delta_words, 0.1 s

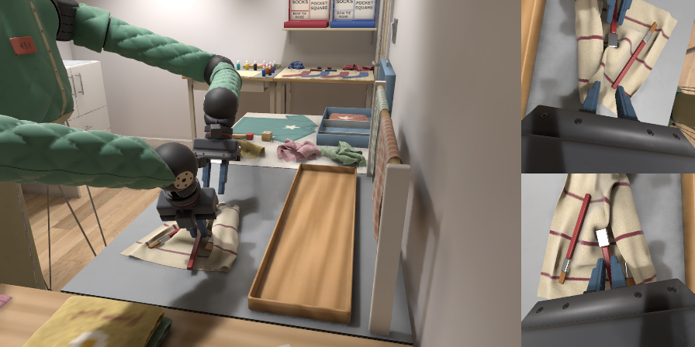R -139 453 786, 10 89 45, 99 -7 -8, 11. L -120 420 931, -9 90 -42, -98 0 22, 28. Base. Camera 494, 0 38 93, 100 1 0

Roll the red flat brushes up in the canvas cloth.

R right 0 close 3 L right 0 tipaway 0 open 3 B500500500
